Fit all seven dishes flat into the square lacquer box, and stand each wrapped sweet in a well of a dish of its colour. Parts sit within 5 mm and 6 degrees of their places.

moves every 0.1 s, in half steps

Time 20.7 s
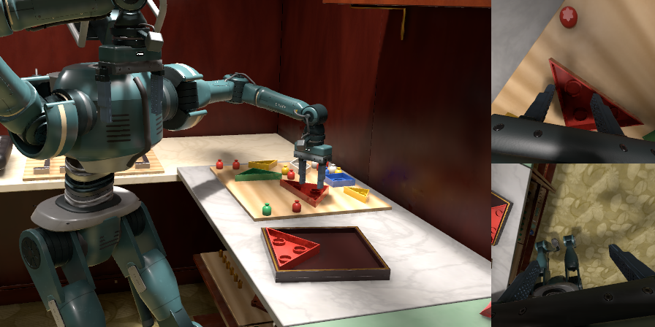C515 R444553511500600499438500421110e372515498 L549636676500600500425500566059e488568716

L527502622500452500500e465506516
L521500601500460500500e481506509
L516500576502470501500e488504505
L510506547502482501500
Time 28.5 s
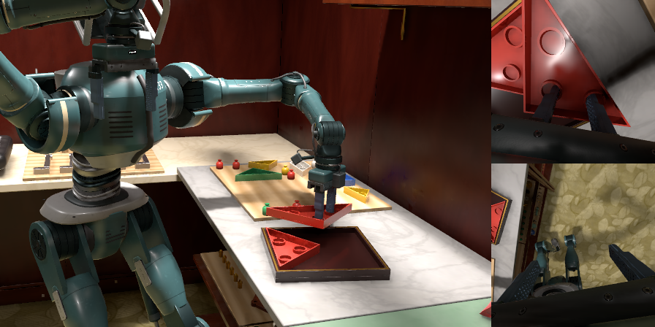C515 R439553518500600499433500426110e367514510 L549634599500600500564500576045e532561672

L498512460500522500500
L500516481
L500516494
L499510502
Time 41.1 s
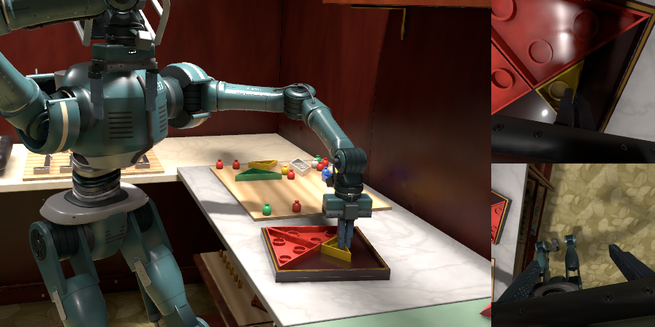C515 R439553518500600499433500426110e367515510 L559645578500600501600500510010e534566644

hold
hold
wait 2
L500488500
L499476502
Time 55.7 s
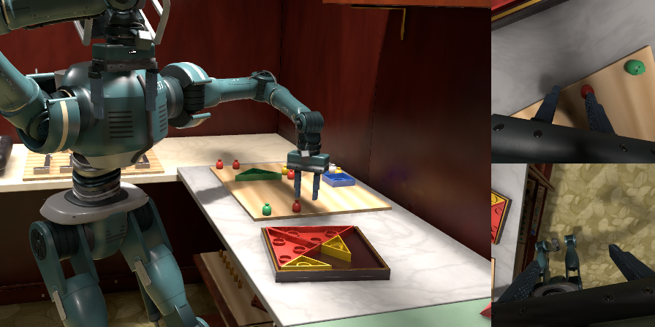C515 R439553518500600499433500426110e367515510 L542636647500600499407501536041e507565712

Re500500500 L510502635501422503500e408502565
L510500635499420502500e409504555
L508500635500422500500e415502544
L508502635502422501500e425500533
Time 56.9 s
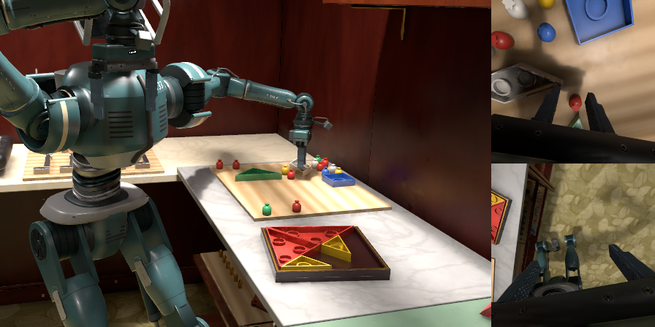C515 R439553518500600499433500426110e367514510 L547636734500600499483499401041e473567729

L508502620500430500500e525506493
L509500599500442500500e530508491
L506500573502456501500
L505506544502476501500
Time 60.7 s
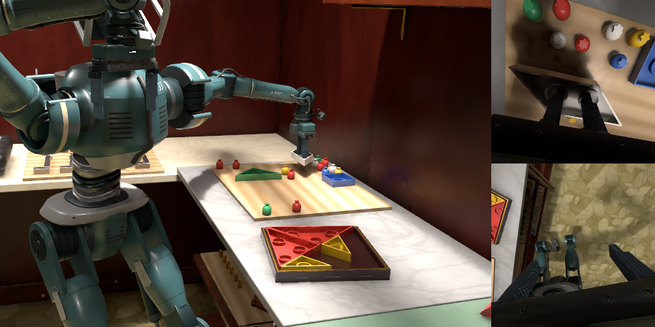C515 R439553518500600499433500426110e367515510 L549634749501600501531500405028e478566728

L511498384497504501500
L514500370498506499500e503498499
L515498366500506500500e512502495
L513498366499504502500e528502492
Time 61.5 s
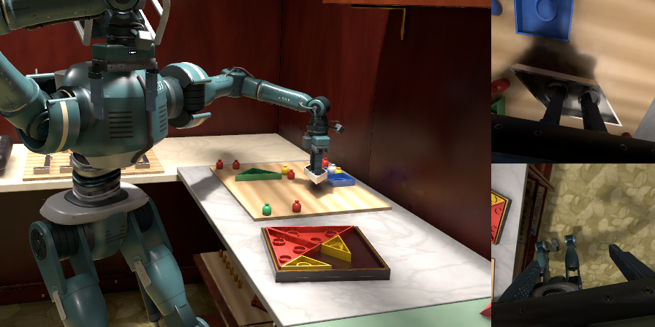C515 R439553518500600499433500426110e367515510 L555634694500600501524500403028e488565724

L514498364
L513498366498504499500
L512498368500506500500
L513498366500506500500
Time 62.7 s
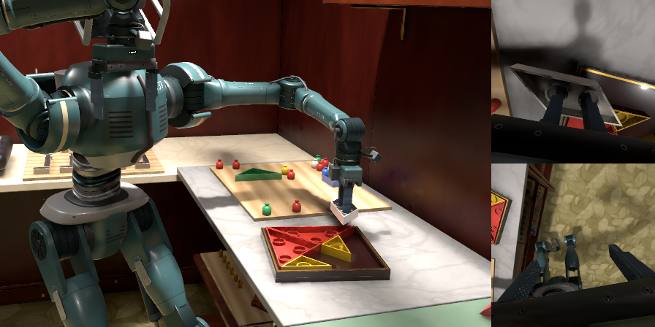C515 R439553518500600499433500426110e367514510 L564634608500600500513500401028e532565674

L511500386500504500500
L509504406
L507514437498502499500
L505524464498502499500
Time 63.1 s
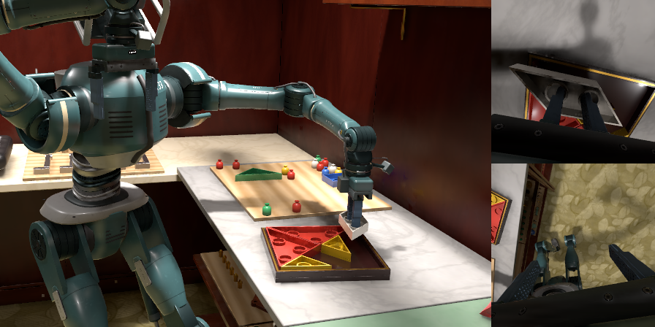C515 R439553518500600499433500426110e367514510 L566635588500600500511500401028e535567655

L503526484
L501520496
L499510502
hold
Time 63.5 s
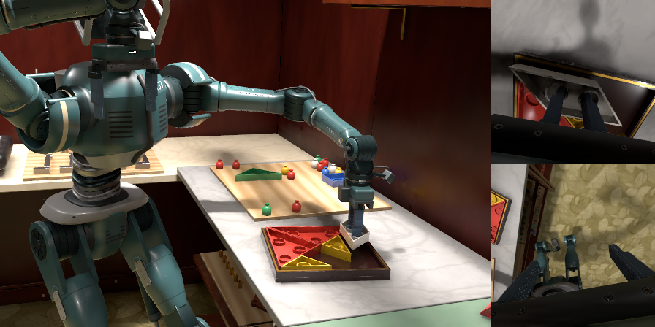C515 R439553518500600499433500426110e367514510 L566640586500600500510500401028e534569652

hold
L501504498501500498500
L501510498
L501514498
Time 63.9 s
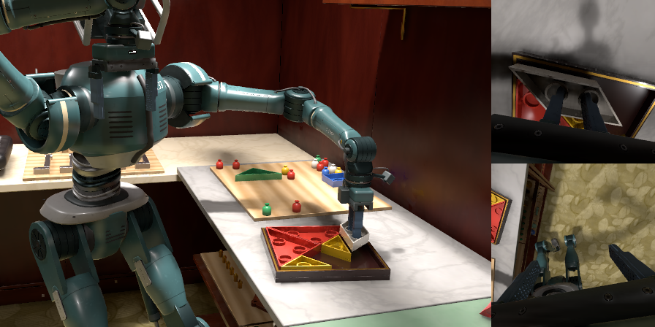C515 R439553518500600499433500426110e367514510 L566641586501600500510500401028e534569652

L500514500
L500516500
L499518502
L499520504
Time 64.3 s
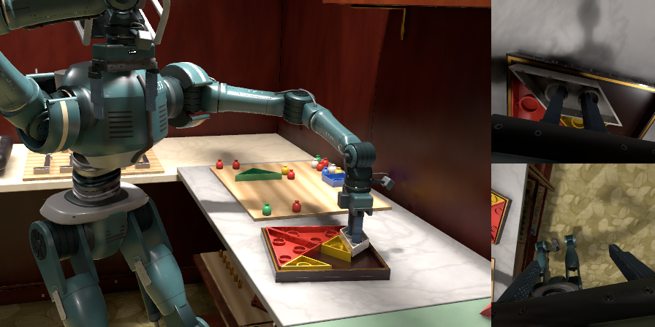C515 R439553518500600499433500426110e367514510 L566644586501600500510500401028e534571651

L501518504
L501512504
L499506502
L499502502
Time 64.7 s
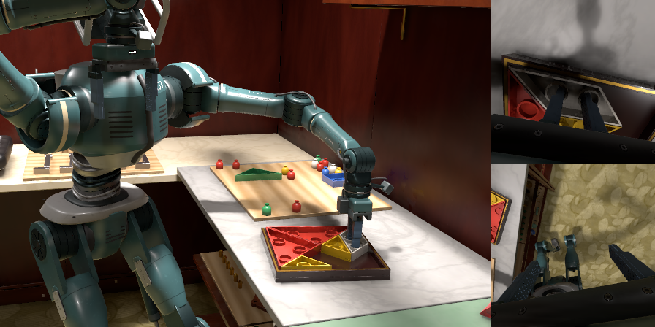C515 R439553518500600499433500426110e367514510 L566647587501600500510500401028e534572652

hold
hold
L500502500500500500511
hold
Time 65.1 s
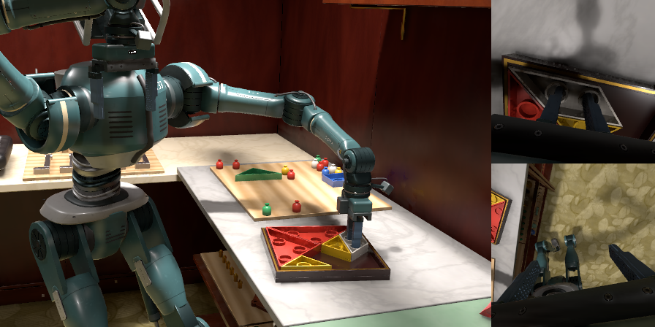C515 R439553518500600499433500426110e367514510 L566647587501600500510500401037e534572652

L500500500
hold
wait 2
L500490500
L500476500
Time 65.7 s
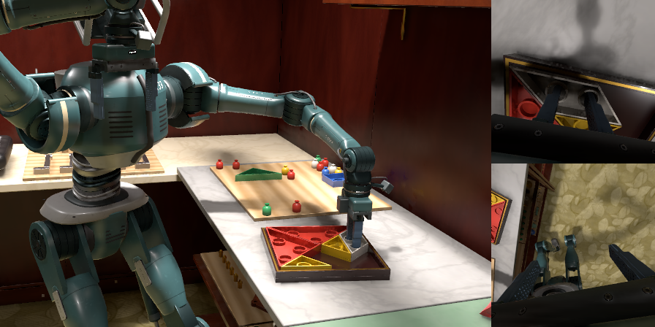C515 R439553518500600499433500426110e367514510 L566646587501600500510500401039e534572652

L499456504
L499446510500502500506
L503456530500506500500
L506474554500510500500
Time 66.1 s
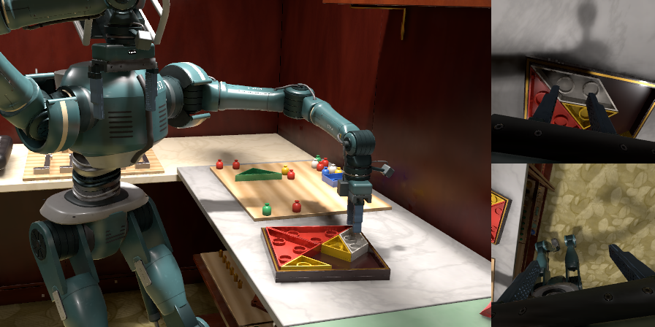C515 R439553518500600499433500426110e367514510 L567637591501600500507500400045e534568656

L508490587500516500500e491488581
L511498612500520500500e486488596
L511502631500522500500
L511502638500524500500
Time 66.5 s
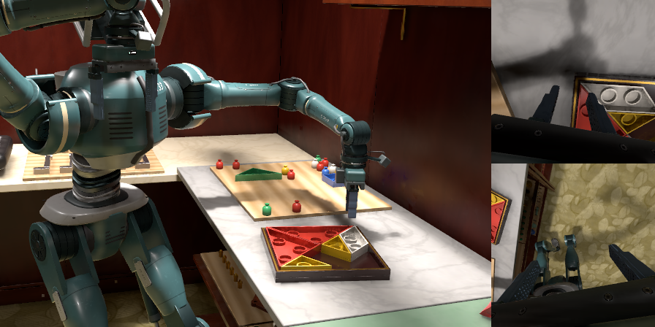C515 R439553518500600499433500426110e367515510 L569636616501600500493500400045e531566676

L513498638500524500500
L512502642502524501500
L512502640502524501500
L512500642502524501500
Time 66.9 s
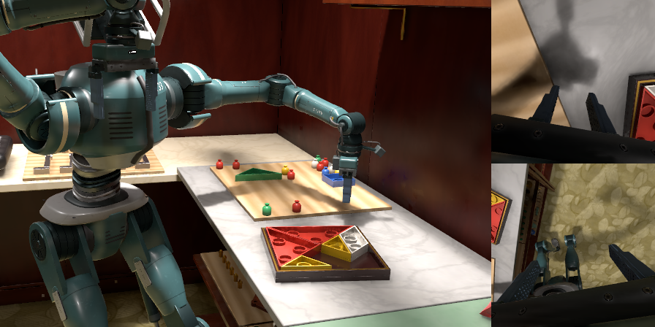C515 R439553518500600499433500426110e367515510 L571636646501600500475500403045e521566697

L512500642500524500500
L512502640500524500500
L514502643502526501500
L513500638502526501500
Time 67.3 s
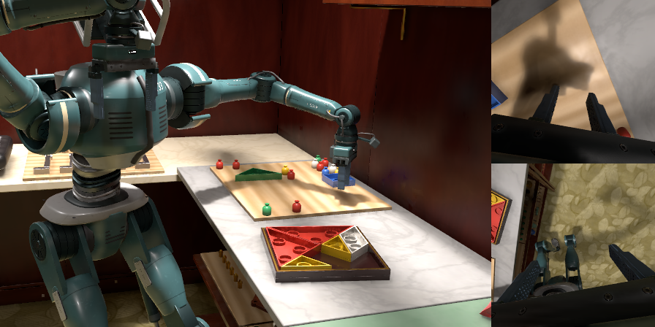C515 R439553518500600499433500426110e367515510 L573636676500600500458500409045e510566710

L512500640500526500500
L512500640501524498500
L513500638503524499500
L512502629502524501500
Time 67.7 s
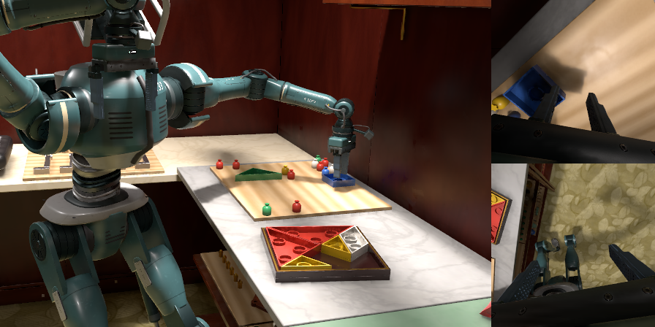C515 R439553518500600499433500426110e367515510 L576636706500600500442500418045e503565715

L508502607500520500500
L506502582501514498500
L505506550503508499500
L505510525502504501500
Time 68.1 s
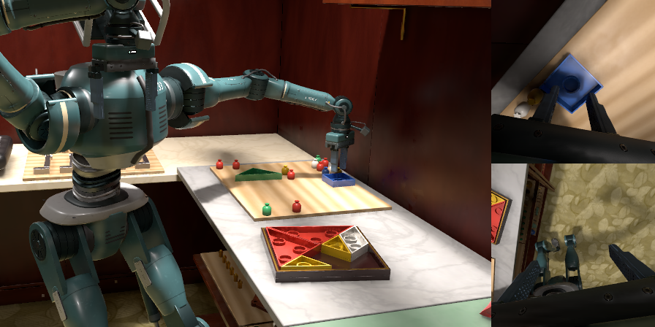C515 R439553518500600499433500426110e367515510 L577637721500600500435500424045e504565715

hold
hold
L500500500501502498500
L500500500
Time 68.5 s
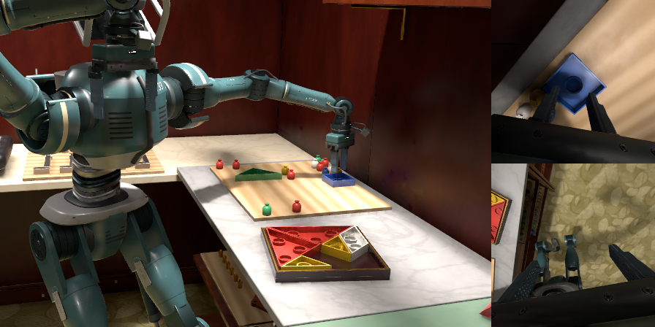C515 R439553518500600499433500426110e367515510 L577637721500600500434500425045e504565715

L500500500500500500500
hold
hold
L501510498
L501518496
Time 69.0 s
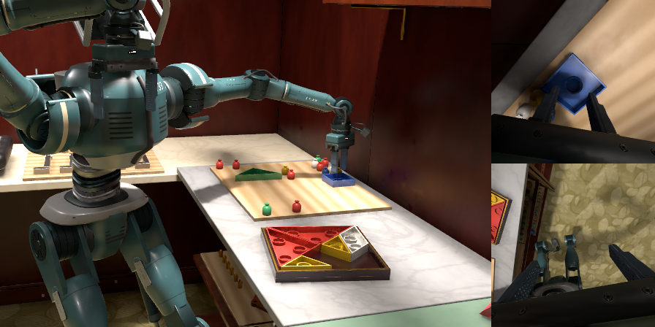C515 R439553518500600499433500426110e367515510 L577638721500600500435500424045e504565715

L501526498
L500530500
L500530500
L500526500
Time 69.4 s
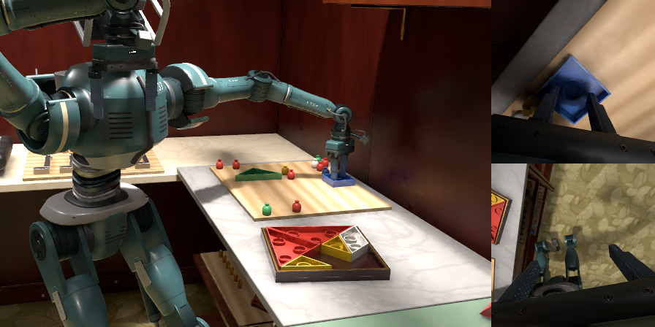C515 R439553518500600499433500426110e367515510 L577644721500600500434500424045e506565713

L500518500
L500512500
hold
hold
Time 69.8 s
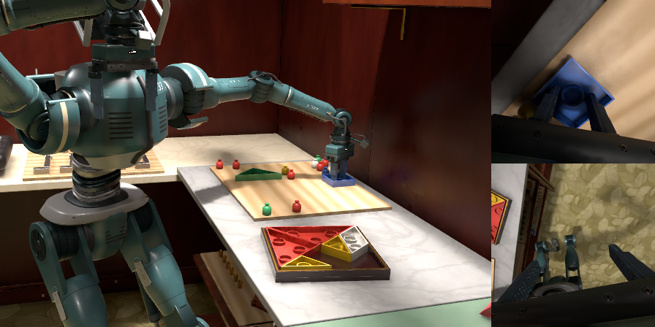C515 R439553518500600499433500426110e367515510 L577647721500600500434500425045e507566712

hold
L500500500500500500460
L500500500500500500460
L500500500500500500462
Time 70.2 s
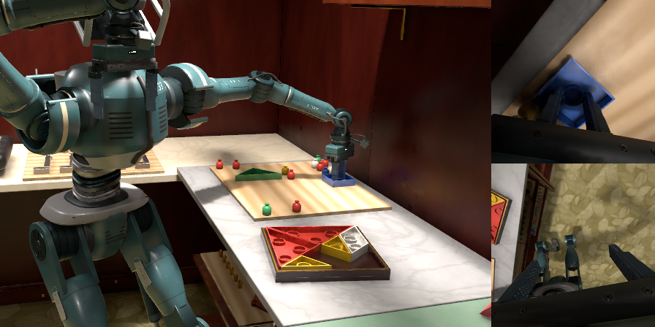C515 R439553518500600499433500426110e367515510 L577647721500600500434500425033e507566712

hold
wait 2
L500490500
L500476500
L499456497
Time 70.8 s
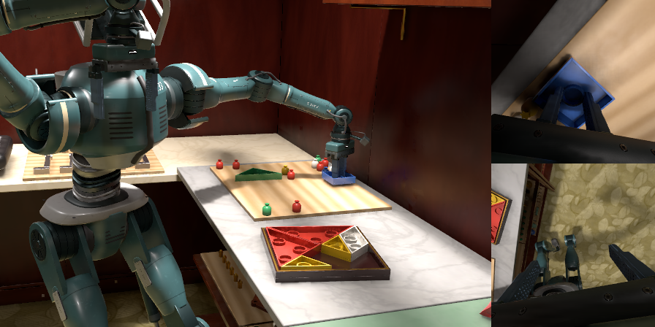C515 R439553518500600499433500426110e367515510 L577643721500600500434500424033e506565713

L498444493
L494450479500498500500
L490464457499496502500
L485480428499494502500
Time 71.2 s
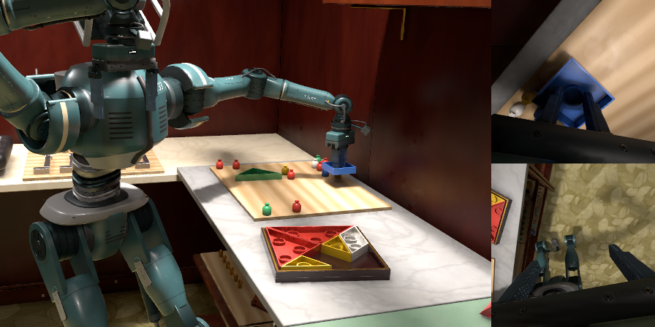C515 R439553518500600499433500426110e367515510 L576634714500600500436500423033e503564716

L481494402499490502500
L475500381500488500500
L472500370500488500500
L471498365497486501500
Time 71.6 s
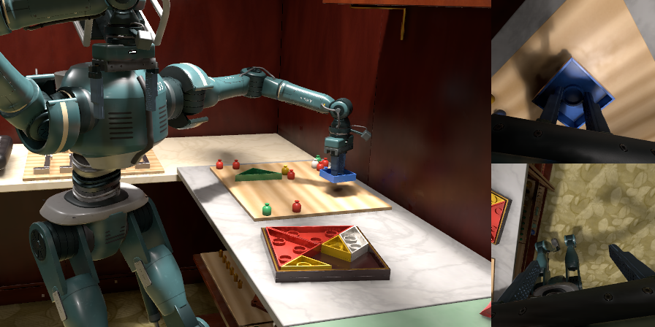C515 R439553518500600499433500426110e367515510 L571634689500600501443501418033e502563716

L473498366497486501500
L471500365499486502500
L470500363499486502500
L471498365500486500500
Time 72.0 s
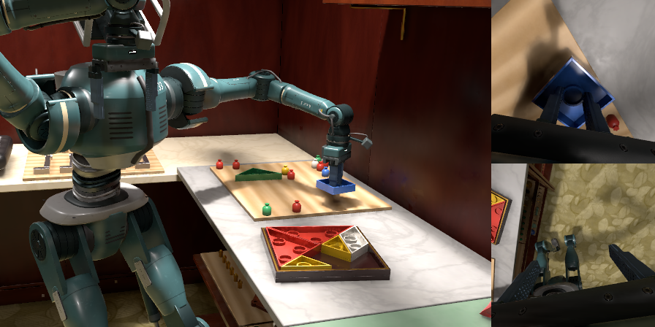C515 R439553518500600499433500426110e367515510 L565634660500600500452500413033e509565711

L473498366500486500500
L473500366500486500500e555512438
L471500365499486502500e556508428
L471498365497486501500e555506419
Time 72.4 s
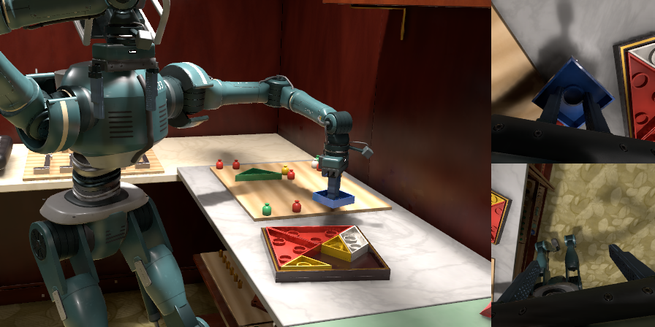C515 R439553518500600499433499426110e367514510 L559634631500600500461500408033e521567697

L473498368498486499500
L473498368500488500500
L471498365500488500500
L471498365500486500500
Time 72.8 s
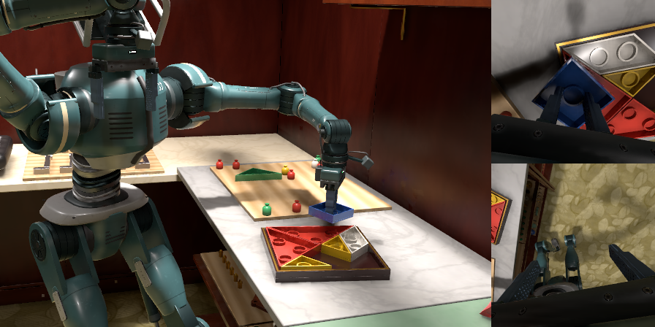C515 R439553518500600499433500426110e367515510 L553634602500600500470500405033e531569677

L471498365500486500500
L471500365500486500500
L472500370498486499500e504502382
L475500385498488499500
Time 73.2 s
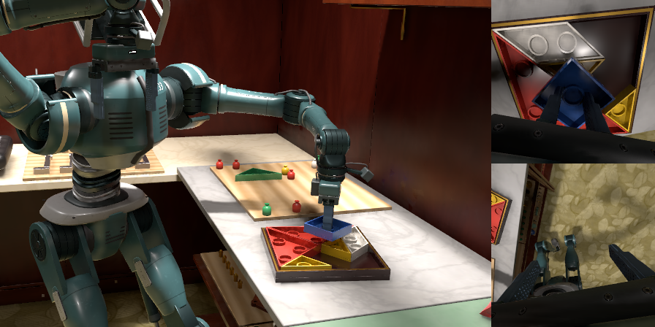C515 R439553518500600499433499426110e367515510 L547634574500600501480500402033e534571650

L481502406498492499500
L488512433498494499500
L494524460
L497526482500498500500
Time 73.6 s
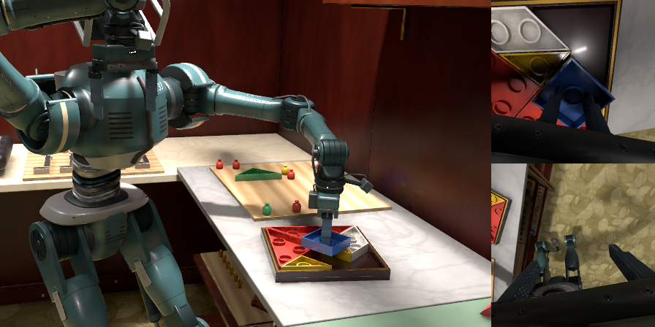C515 R439553518500600499433500426110e367515510 L545637562500600500484500401033e532573635

L499522496
L500512500
hold
hold
L504502499
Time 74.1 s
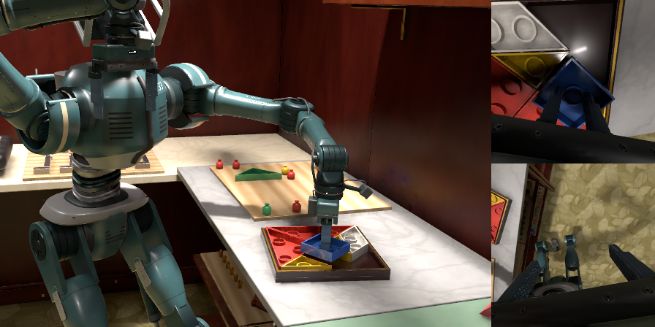C515 R439553518500600499433500426110e367515510 L545640561500600500484500401033e532574634

L508508500501500498500
L508512500
L504514501
L500516500
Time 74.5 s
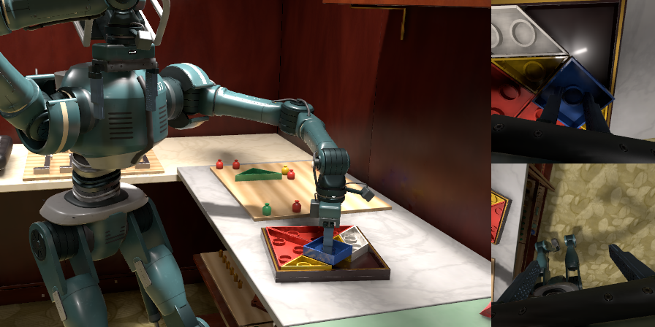C515 R439553518500600499433500426110e367515510 L546642562501600501484501401033e531575634

L498520499
L500520500
L499518502
L500512500
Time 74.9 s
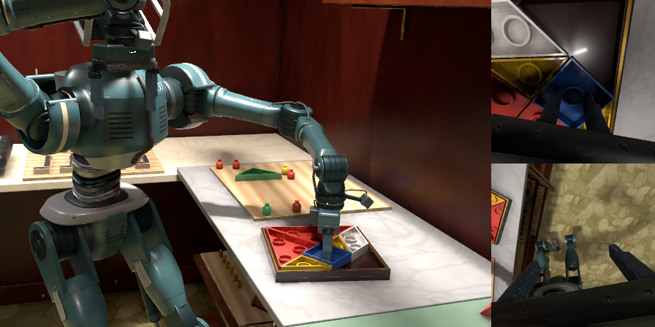C515 R439553518500600499433500426110e367515510 L546646562501600501484501401033e531577634

L500506500
L500502500
hold
hold
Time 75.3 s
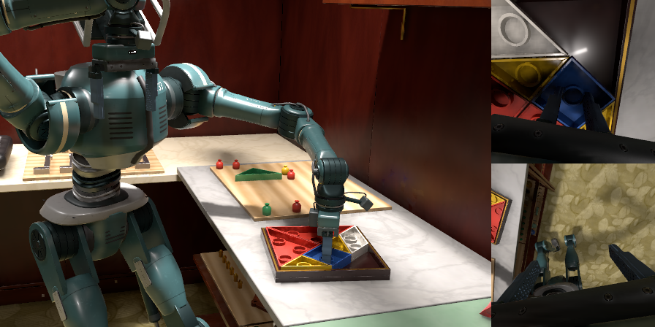C515 R439553518500600499433500426110e367515510 L546647562501600500484501401033e531578633

L500500500500500500510
hold
hold
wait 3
L500490500
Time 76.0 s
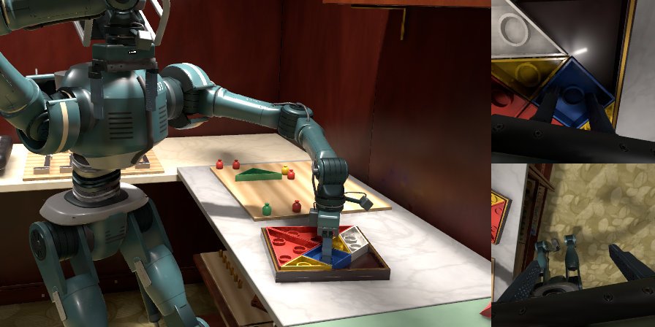C515 R439553518500600499433500426110e367515510 L546647562501600500484501401043e531578633

L499476502
L499458504
L498450508500498500500
L495456523500490500500
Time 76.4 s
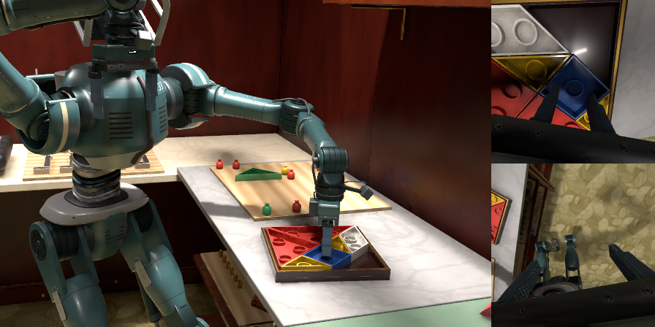C515 R439553518500600499433500426110e367515510 L546640562501600500485500401043e532574635

L489472547500484500500
L484488579500474500500
L478498602499466502500
L473502619499460502500
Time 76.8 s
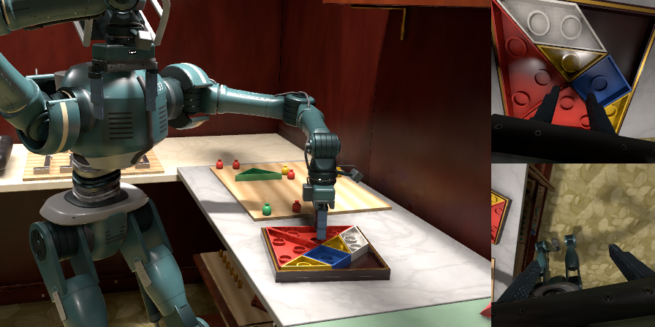C515 R439553518500600499433500426110e367515510 L543636577501600500502500400043e534572651

L471502631501456503500
L470502635502454501500
L470502635502454501500e467482630
L468502635501454503500
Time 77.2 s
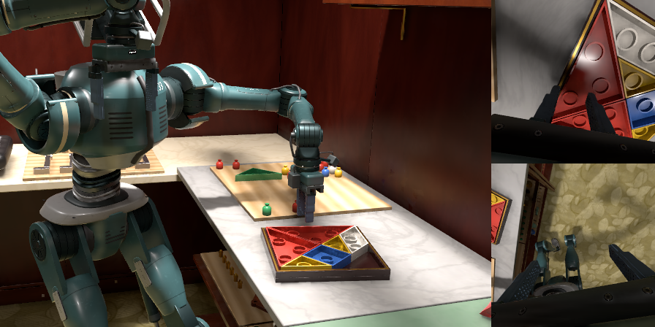C515 R439553518500600499433500426110e367515510 L536636605502600500535500406043e530570679

L471502633499454502500
L471502633499456502500
L470502635501456503500
L470502635501454503500
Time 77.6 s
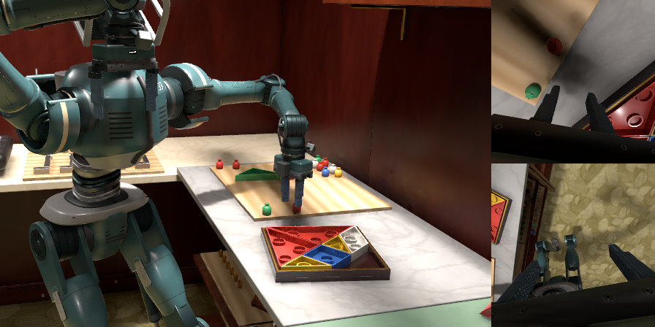C515 R439553518500600499433500426110e367515510 L530636634501600500563499423043e514566706

L471502633502454501500
L471502633502456501500e374470588
L471502633499456502500e365474571
L471500633499454502500
